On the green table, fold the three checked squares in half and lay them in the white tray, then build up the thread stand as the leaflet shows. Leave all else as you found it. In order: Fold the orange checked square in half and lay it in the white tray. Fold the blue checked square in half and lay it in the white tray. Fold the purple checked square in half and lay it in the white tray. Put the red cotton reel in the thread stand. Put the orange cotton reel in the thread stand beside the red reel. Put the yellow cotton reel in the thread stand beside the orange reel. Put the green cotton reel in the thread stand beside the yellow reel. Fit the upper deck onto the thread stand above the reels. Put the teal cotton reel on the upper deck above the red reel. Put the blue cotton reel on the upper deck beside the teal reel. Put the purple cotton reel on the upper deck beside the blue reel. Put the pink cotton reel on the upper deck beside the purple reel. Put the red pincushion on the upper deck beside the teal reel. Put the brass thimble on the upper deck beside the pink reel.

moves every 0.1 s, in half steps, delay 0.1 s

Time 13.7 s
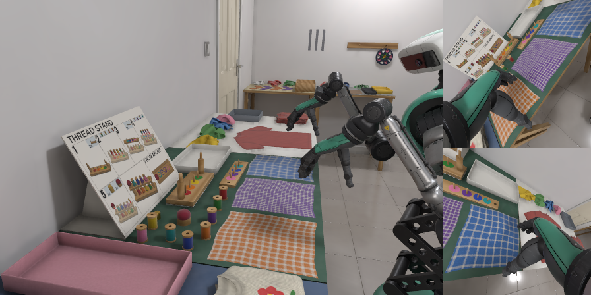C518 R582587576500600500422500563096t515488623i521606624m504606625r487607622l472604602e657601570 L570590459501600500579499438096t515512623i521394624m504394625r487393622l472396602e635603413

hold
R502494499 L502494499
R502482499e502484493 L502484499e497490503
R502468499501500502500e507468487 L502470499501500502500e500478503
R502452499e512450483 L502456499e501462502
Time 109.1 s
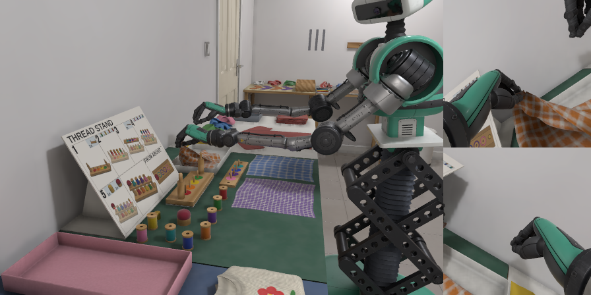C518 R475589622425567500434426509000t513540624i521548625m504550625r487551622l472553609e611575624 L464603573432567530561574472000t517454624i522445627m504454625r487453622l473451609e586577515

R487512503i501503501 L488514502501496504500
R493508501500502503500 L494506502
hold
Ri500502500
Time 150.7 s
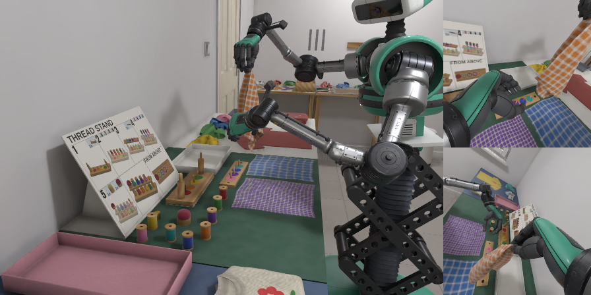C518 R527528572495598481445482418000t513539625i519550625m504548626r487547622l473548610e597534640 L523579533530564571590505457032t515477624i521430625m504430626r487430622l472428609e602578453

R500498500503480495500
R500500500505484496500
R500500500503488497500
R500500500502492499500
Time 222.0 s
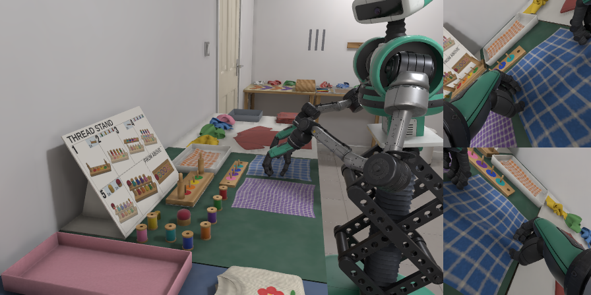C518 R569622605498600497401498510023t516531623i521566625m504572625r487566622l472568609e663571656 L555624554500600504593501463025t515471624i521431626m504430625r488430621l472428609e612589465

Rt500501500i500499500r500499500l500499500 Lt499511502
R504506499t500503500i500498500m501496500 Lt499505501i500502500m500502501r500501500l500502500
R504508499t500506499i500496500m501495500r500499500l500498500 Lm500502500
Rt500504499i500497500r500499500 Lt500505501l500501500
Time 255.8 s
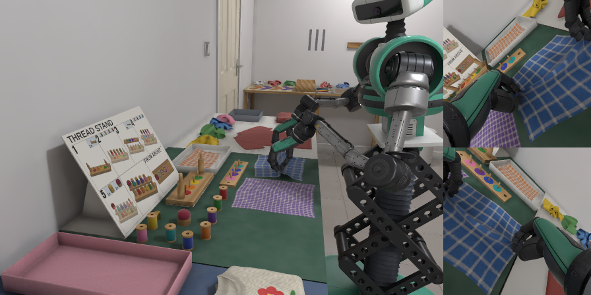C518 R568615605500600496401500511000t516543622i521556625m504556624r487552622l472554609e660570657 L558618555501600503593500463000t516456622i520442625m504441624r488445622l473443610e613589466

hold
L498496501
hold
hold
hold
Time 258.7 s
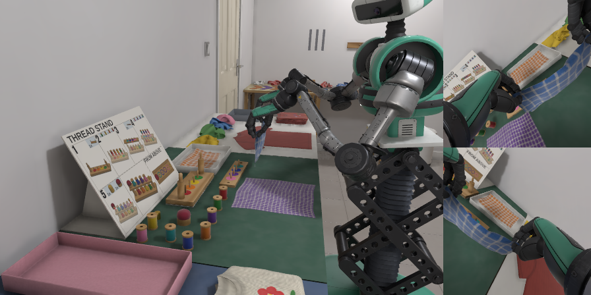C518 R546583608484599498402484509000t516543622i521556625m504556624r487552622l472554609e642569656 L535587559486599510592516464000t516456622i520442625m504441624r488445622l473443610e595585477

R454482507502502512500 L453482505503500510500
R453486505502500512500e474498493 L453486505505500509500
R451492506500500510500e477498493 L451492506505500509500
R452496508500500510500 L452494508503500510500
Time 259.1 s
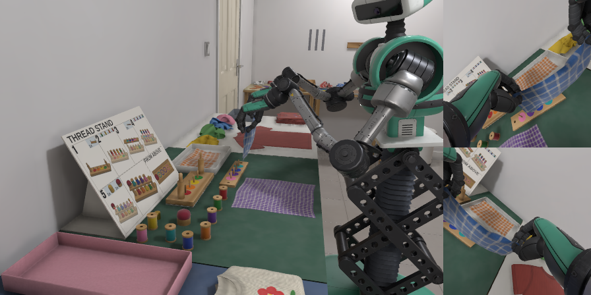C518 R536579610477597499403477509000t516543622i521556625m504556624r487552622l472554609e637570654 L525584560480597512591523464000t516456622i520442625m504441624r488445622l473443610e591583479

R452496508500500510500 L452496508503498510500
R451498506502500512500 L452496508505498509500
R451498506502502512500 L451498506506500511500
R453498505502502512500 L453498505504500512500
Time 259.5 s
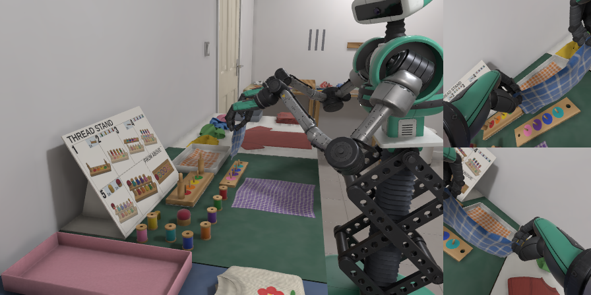C518 R526579611471596499405471509000t516543622i521556625m504556624r487552622l472554609e632570651 L515583562474596514589529466000t516456622i521442625m504441624r488445622l473443610e589582481

R454498507502500512500 L453498505503500510500
R458498506500500510500 L458498506503500507500
R462500508499500508500 L463500505503500507500
R468500505501500507500 L468498505503498507500
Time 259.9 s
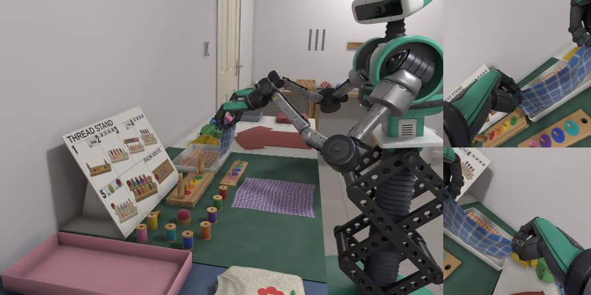C518 R516578613464593500407464509000t516543622i521556625m504556624r487552622l472554609e628571648 L505583563468593516587536466000t516456622i521442625m504441624r488445622l473443610e587581483

R475500505501500507500 L474498503502498506500
R481498502 L480498504502500506500
R484500503500502503500 L486500501
R490498500500500503500 L492500499
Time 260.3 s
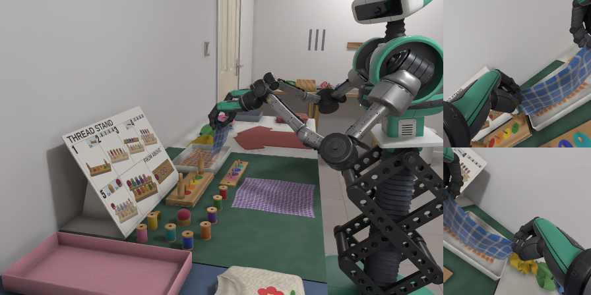C518 R511579614460592500409461509000t516543622i521556625m504556624r487552622l472554609e626571647 L499582564464592518586540467000t516456622i521442625m504441624r488445622l473443610e585580484

hold
hold
hold
hold
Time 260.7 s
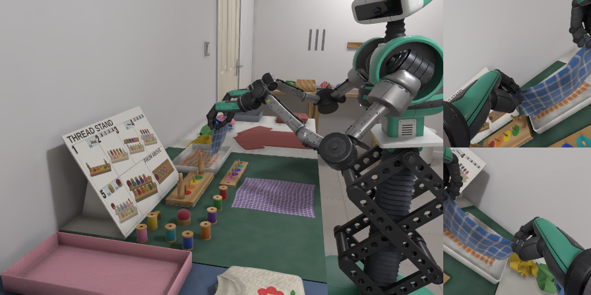C518 R509578614459591500409460509000t516543622i521556625m504556624r487552622l472554609e625571646 L498583564464591518585540467000t516456622i521442625m504441624r488445622l473443610e585580484

hold
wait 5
R498498501 L497498503
R494498502501500502500 L493498503501500502500
R488498502 L488498504
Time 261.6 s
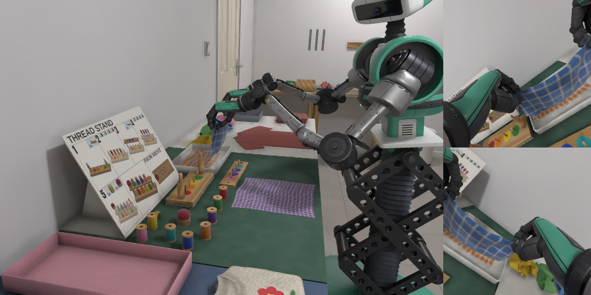C518 R509578614459591500409460509000t516543622i521556625m504556624r487552622l472554609e625571646 L498582564464591518585541467000t516456622i521442625m504441624r488445622l473443610e585580484

R484500503501500504500 L487500503503500503500
R483498504 L483498504501500504500
R481498505499502506500 L481498505501500504500
R477496506501502507500 L477498506502500506500e489490506
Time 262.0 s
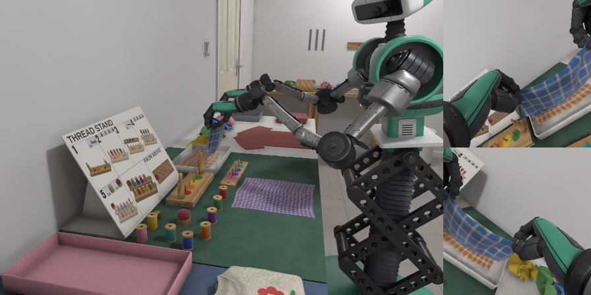C518 R506578615457591501410458509000t516543622i521556625m504556624r487552622l472554609e624571645 L494582565461590519584543467000t516456622i521442625m504441624r488445622l473443610e584579485

R472500507501500507500 L472500507502500506500
R469500507501500507500 L469498507503498507500
R468500508501500507500 L468498511503498507500
R465500511501500507500 L465500511503500507500
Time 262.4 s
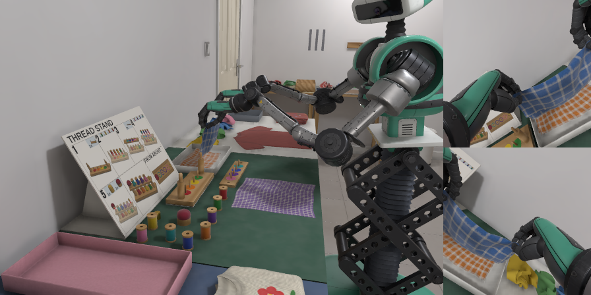C518 R500578616453588501412453510000t516543622i521556625m504556624r487552622l472554609e621570643 L489582567458588520583547469000t516456622i521442625m504441624r488445622l473443610e582577487

R463498512502500509500 L464498509503500507500
R464500509502502509500 L464498509503500507500
R464500509502502509500 L462500508503500507500
R461500509500500510500 L461500509505500509500
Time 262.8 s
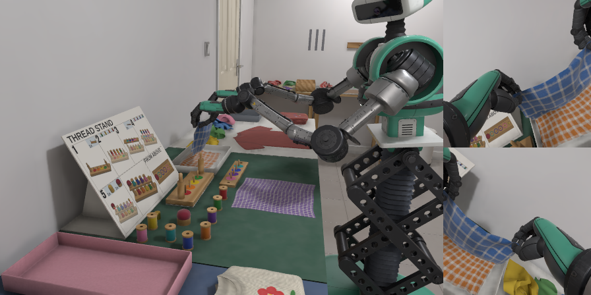C518 R492578618449586502415449509000t516543622i521556625m504556624r487552622l472554609e618570641 L481582569454586522580551470000t516456622i521442625m504441624r488445622l473443610e580576491

R459502510500500510500 L459502510505498509500
R459504510500500510500 L458502511503498510500
R459506510502500512500 L458504511503500510500
R459508510502500512500 L459508510503500510500
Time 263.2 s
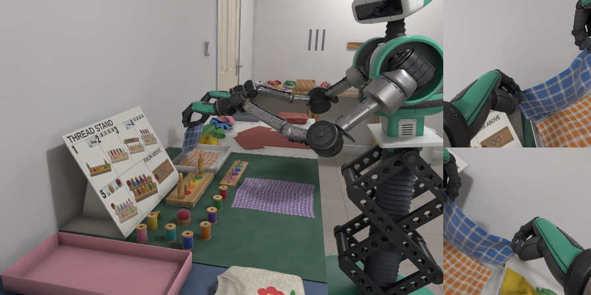C518 R484579620443582502418443509000t516543622i521556625m504556624r487552622l472554609e613569637 L473583571448582524577557471000t516456622i521442625m504441624r488445622l473443610e578573495

R462510510500502510500 L461510509505500509500
R466510509500502510500 L467512507505500509500
R472516507500502510500 L471512506505498509500
R477518506500500510500 L477518506503498510500
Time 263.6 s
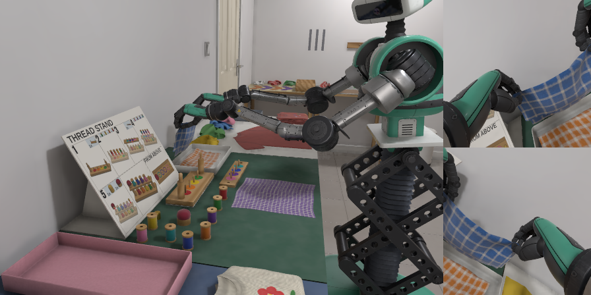C518 R476581622438578503422438509000t516543622i521556625m504556624r487552622l472554609e609568633 L465585573444578526574562473000t516456622i521442625m504441624r488445622l473443610e576571500

R481524505501500507500 L481524505
R485534507502500506500 L484534503502500506500
R490540503501500504500 L488540502
R498542501 L497542500503500503500
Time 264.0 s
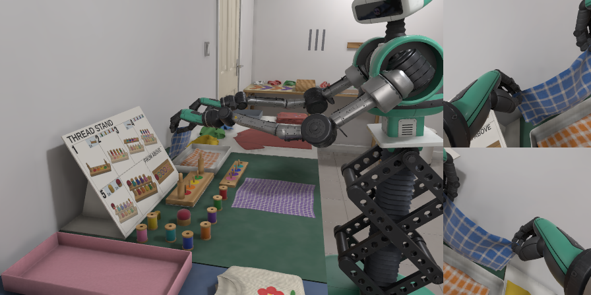C518 R472587623434575504425434508000t516543622i521556625m504556624r487552622l472554609e607568628 L461590574440575527571566474000t516456622i521442625m504441624r488445622l473443610e576570505

R507536497500500503500 L506538498
R519534495 L516534495
R525532493 L525530493
R529526492 L531526493
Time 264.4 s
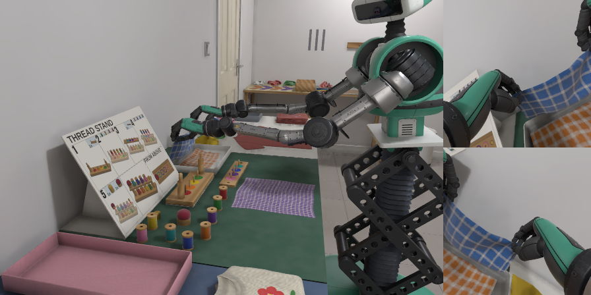C518 R474594623433574503426433509000t516543622i521556625m504556624r487552622l472554609e608571625 L462598573439574528570567474000t516456622i521442625m504441624r488445622l473443610e579572508

R532524492e531528503 L532522492
R535522492e534528503 L532520492
R535522492e534526503 L532520492
R534520491e533524502 L531520493
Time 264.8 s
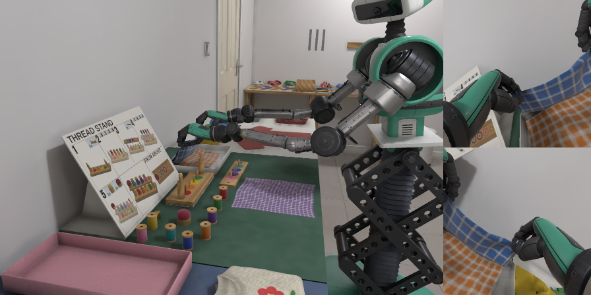C518 R480599621433574504426433509000t516543622i521556625m504556624r487552622l472554609e614577625 L469603572439574528570567475000t516456622i521442625m504441624r488445622l473443610e584578505

R532522492500500497500 L531520493499500498500
R532524492499500496500 L531522493497500497500e519518479
R532524492 L531522493497500497500
R531522490500500497500 L528522493499500496500
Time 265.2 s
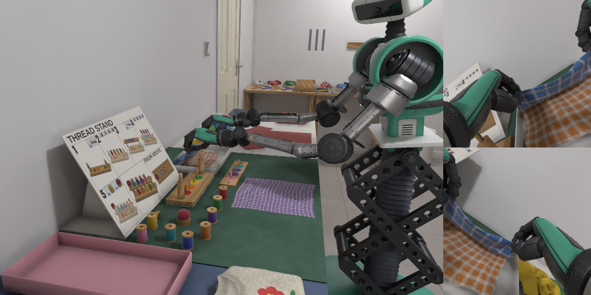C518 R487604620435575503425435509000t516543622i521556625m504556624r487552622l472554609e620581626 L475607570440575527571565474000t516456622i521442625m504441624r488445622l473443610e589583502

R528520493500500497500 L526520494
R526520494499500496500 L523516494499500496500
R523520494499500496500 L522516495
R521516494499500496500 L519514495497500497500
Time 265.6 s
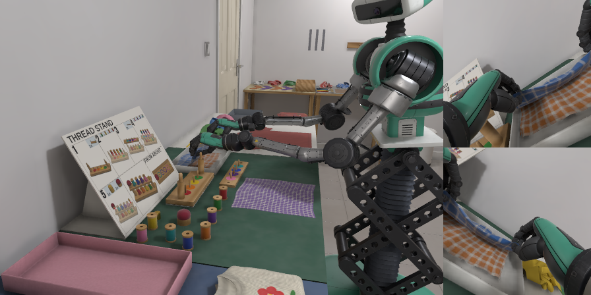C518 R493608618436577503424436509000t516543622i521556625m504556624r487552622l472554609e626584626 L480611569442577527573564474000t516456622i521442625m504441624r488445622l473443610e593586500

R516516495 L517514496
R515512496 L513510497499500498500
R513512497500500497500 L512508498500502497500
R509508498 L509506498
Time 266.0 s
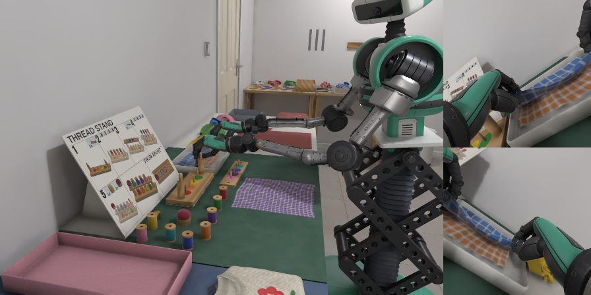C518 R496611617438578503422438509000t516543622i521556625m504556624r487552622l472554609e629586625 L483614568443578526573562473000t516456622i521442625m504441624r488445622l473443610e596587498

R506506498 L506504498499500498500
L504504499
hold
hold
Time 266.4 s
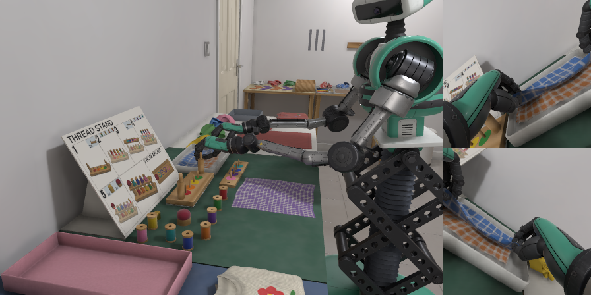C518 R497613617438579503422438509000t516543622i521556625m504556624r487552622l472554609e630587625 L485615568444579526574561473000t516456622i521442625m504441624r488445622l473443610e596588497

hold
R506502498 L503500497
R513504497499498498500 L509504495
R515506496 L512506496
R513504497 L512504496
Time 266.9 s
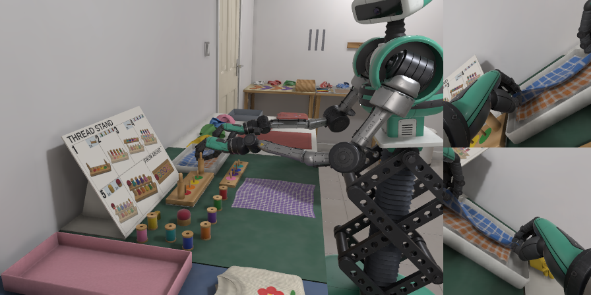C518 R499613617439579503421439509000t516543622i521556625m504556624r487552622l472554609e631587626 L486615568444579526574561473000t516456622i521442625m504441624r488445622l473443610e597588497

R507504497 L506502498
R504502499
hold
hold
hold
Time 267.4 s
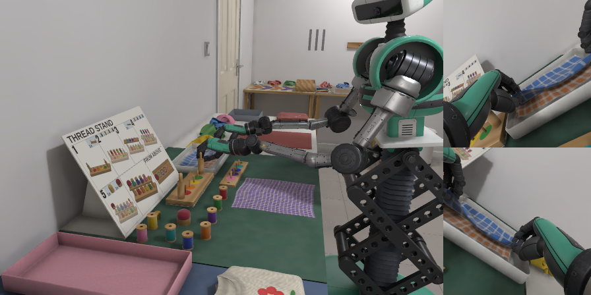C518 R500614616439579502421439509000t516543622i521556625m504556624r487552622l472554609e633587626 L487616567444579526574561473000t516456622i521442625m504441624r488445622l473443610e598589496

Rt501508497i500495498m501499500r500502500l500502500 L503500500t501493498i500506498m500501500r500499500l499499500
R500500500500502503500t500498500i500502500m501504501r500508500l499507500 Lt500504500i500500499m500497500r500494500l499493500
Rt499486502i500510501m500510501r500514500l500511500 L503500500t499515502i500492500m500492501r500488500l500491500
R500500500500500500500t499482502i500512501m500512501r500511500l500514500 Lt499519502i500489500m500491501r500488500l500489500
Ri500510501r500510500 Li500490501r500491500l501492500
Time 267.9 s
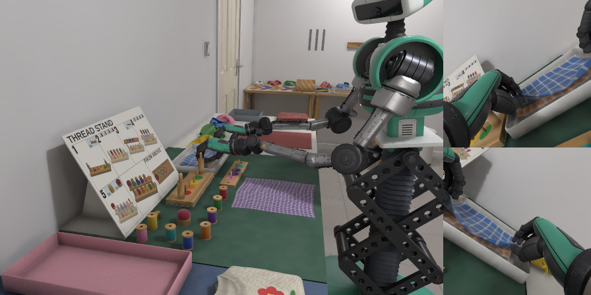C518 R500614616438578503422438510011t515536623i521562625m504563625r487563622l472563609e633588625 L487616567444579526574561473012t515464623i521438625m504436625r488437622l472436610e599589496

Rr500505500l501506500 Lt500508501r500496500l500494500
hold
Rl500501500
hold
hold
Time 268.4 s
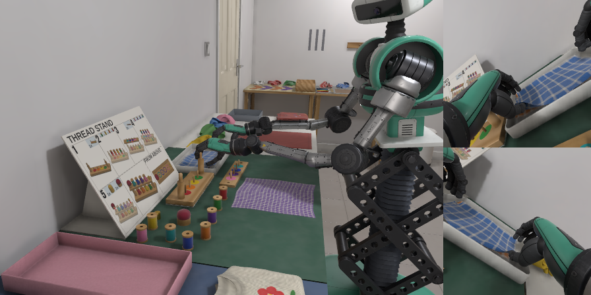C518 R500614616438579503422438509029t515525624i521569626m504569625r487569622l472571609e633588625 L487616567444579526574561473030t515476624i521431625m504431625r488431622l472429610e599589496

hold
R509496498i500501500r500501500l500501500 L507496497m500499500
R517492496t500498501i500502500m500502500r500502500l500502500 L516492495t500501500i500498500m500498500r500498500l500498500
R528484493 L528486493501502502500
R534478491t500498500i500502500m500502500r500502500l500502500 L535480492t500503500i500497500m500497500r500497500l500497500
R534474491500500497500t500498500i500502500m500502500r500502500l500502500 L536474491499500498500m500498500e510502461
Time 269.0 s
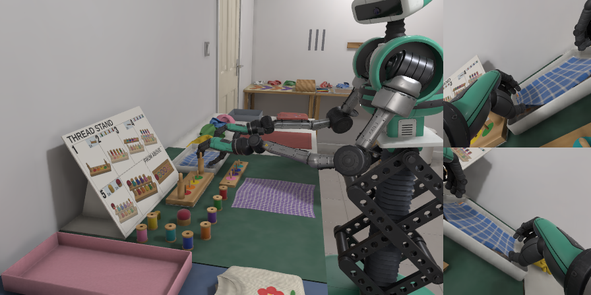C518 R503613616438579503422438509033t515523625i521570626m504571625r487571622l472573609e635588626 L490614566444579526574562472032t515476624i521430625m504430625r488429622l472427610e601590494

R532470492501500494500m500501500 L531470490496500495500t500503500i500498500m500498500r500498500l500498500
R526466491499500493500t500498500i500503500m500502500r500502500l500503500 L528468493497500493500i500498500m500498500r500498500l500498500
R525466493498500491500i500502500l500502500 L526468494497500490500t500503500i500497500m500497500r500498500l500497500
R522462495498500488500t500497500i500503500m500503500r500503500l500503500 L525462495497500490500r500498500
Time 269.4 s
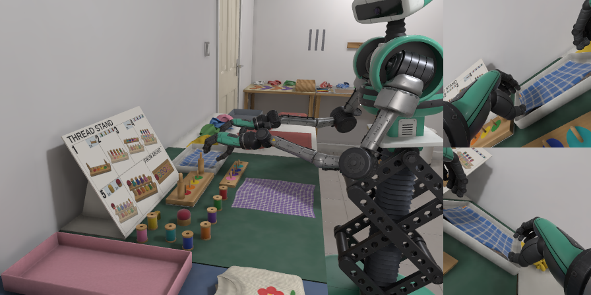C518 R509607614441580503420441509036t515521625i521572626m504572626r487573622l472575609e640588630 L496609564446580525575560472037t515479624i521427625m504427625r488427622l472425610e602590487

R520458496500500490500t500498500i500501500m500502500r500501500l500501500 L523456494495502491500t500503500i500498500m500498500r500498500l500498500
R517454496500498490500t500497500i500503500m500503500r500503500l500503500 L522454495495502491500t500503500i500498500m500498500r500497500l500498500
R515454496500498490500i500501500m500501500r500501500l500501500 L517454496497500493500i500498500m500498500l500497500
R510460497t500497500i500503500m500502500r500503500l500503500 L513462497497500493500i500498500m500498500r500498500
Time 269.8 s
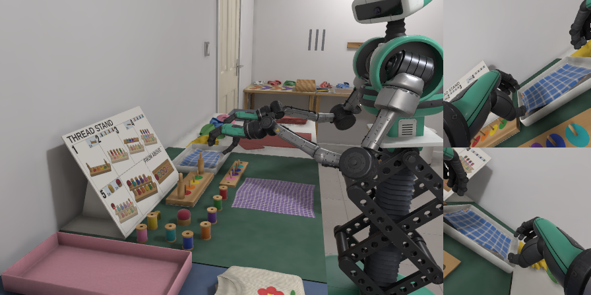C518 R514599613446584502416446510042t515519625i521575626m504575626r487575622l472578609e641586635 L501601563451584523579554470043t515482624i521424625m504424625r488424622l472422610e600589483

R506474498499500496500m500502500 L509472498
R503484500499500496500 L504484499
R500492500
R500498500500500500500
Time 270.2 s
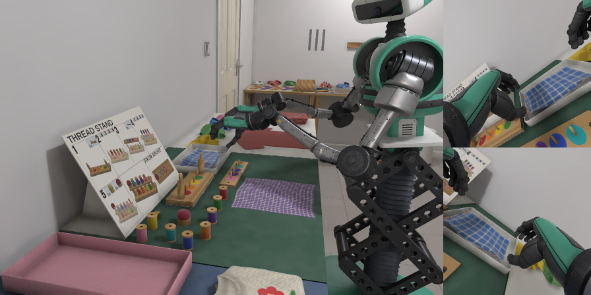C518 R515593612450586501414450510047t514516625i521578626m504578626r487578622l472580610e639584637 L503595563454586522580551469046t514484624i521423625m504422625r488422622l472420610e599588482

hold
hold
hold
R499500498499498496500t501499500m500501500r500501500 L497500500498502494500t501501500i500499500m500499500r500499500l500499499
